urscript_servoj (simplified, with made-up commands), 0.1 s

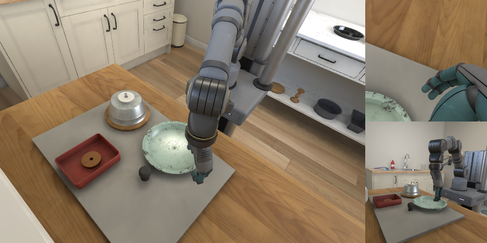R joints -12 40 13 67 -4 68 -37, 520 174 118, -25 -43 -87, 44 75 -50, 56, tips 13 5 105, 18 73 106, 3 73 105. Torso joints 507. Base. Camera 786 279 555, -59 -35 -73, -61 78 12
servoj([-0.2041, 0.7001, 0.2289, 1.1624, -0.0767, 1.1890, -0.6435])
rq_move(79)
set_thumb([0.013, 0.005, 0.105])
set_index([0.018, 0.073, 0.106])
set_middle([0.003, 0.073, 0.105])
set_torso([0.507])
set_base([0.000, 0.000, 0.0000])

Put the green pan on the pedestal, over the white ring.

servoj([-0.2002, 0.7168, 0.2263, 1.2060, -0.0791, 1.1306, -0.6465])
rq_move(103)
set_thumb([0.013, 0.010, 0.105])
set_index([0.018, 0.070, 0.106])
set_middle([0.003, 0.068, 0.105])
set_base([0.000, 0.000, -0.0003])
